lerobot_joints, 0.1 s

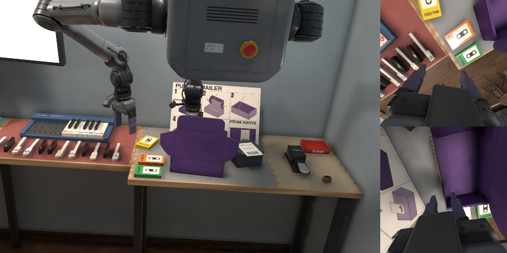R joints 73 -1 -121 76 -56 -9 -91, 397 20 111, 0 0 -100, -98 18 0, 35. L joints 80 59 -122 115 -49 -19 89, 342 293 172, 2 -7 -100, -77 -64 3, 85. Torso joints 688. Base. Camera -1094 212 835, 90 -11 -41, -9 -99 8
{"right_j1.pos": 73.0, "right_j2.pos": -1.1, "right_j3.pos": -121.1, "right_j4.pos": 75.8, "right_j5.pos": -56.4, "right_j6.pos": -9.4, "right_j7.pos": -90.6, "right_grip.pos": 37, "left_j1.pos": 80.3, "left_j2.pos": 59.2, "left_j3.pos": -122.3, "left_j4.pos": 114.6, "left_j5.pos": -49.5, "left_j6.pos": -18.5, "left_j7.pos": 88.5, "left_grip.pos": 90, "t1.pos": 687.7, "forward.pos": 0.0, "left.pos": 0.0, "turn_left.pos": 0.0}

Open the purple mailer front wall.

{"right_j1.pos": 73.0, "right_j2.pos": -1.0, "right_j3.pos": -121.1, "right_j4.pos": 75.9, "right_j5.pos": -56.4, "right_j6.pos": -9.4, "right_j7.pos": -90.6, "right_grip.pos": 37, "left_j1.pos": 75.2, "left_j2.pos": 57.6, "left_j3.pos": -123.8, "left_j4.pos": 114.1, "left_j5.pos": -43.5, "left_j6.pos": -21.4, "left_j7.pos": 71.8, "left_grip.pos": 90, "t1.pos": 687.7, "forward.pos": -0.1, "left.pos": 0.3, "turn_left.pos": 0.0}
